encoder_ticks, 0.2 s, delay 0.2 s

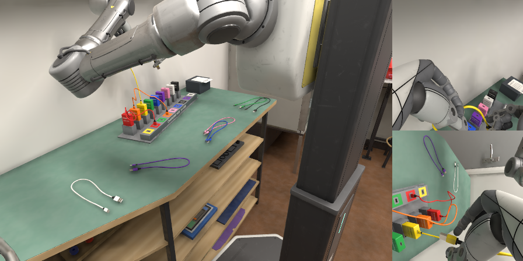R joints 50 35 -33 102 84 -73 -89, 681 -44 1105, 58 36 -73, -64 76 -12, 11, tips 15 31 134, 17 70 136, 7 47 80, -11 44 72. L joints 57 38 -37 103 62 -68 61, 709 28 1199, -14 -56 -82, -97 23 1, 0, tips 19 -45 122, 20 -56 124, 7 -48 68, -11 -46 60. Torso joints 848. Base. Camera -247 642 1373, 63 -62 -48, -72 -69 -4
2613,2448,1678,3212,3009,1215,1030,11,15,31,134,17,70,136,7,47,80,-11,44,72,2699,2475,1630,3224,2749,1272,2743,0,19,-45,122,20,-56,124,7,-48,68,-11,-46,60,848,0,0,2048

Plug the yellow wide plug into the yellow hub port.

2614,2448,1678,3211,3010,1214,1030,4,16,35,134,18,64,136,7,47,80,-11,44,71,2699,2475,1630,3224,2749,1272,2743,0,23,-74,105,26,-30,102,7,-48,68,-11,-46,60,848,0,0,2048
